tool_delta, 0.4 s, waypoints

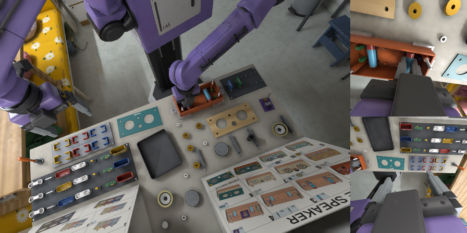R -328 399 155, 0 100 0, -84 0 -54, 94. L -21 656 317, 0 100 0, -94 0 -35, 16. Base. Camera 685, -10 93 36, 99 11 0

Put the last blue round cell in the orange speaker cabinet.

R500500500 L500499512500500500484 B500500500
